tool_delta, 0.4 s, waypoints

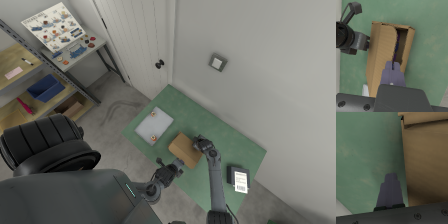R 208 936 167, -5 94 35, -61 25 -75, 0. L 80 797 6, 46 84 29, -54 52 -66, 2. Base. Camera 986, 0 92 39, 100 0 0

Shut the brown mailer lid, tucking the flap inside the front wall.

R499504499500500500501 L498504506508500503504 B500500500
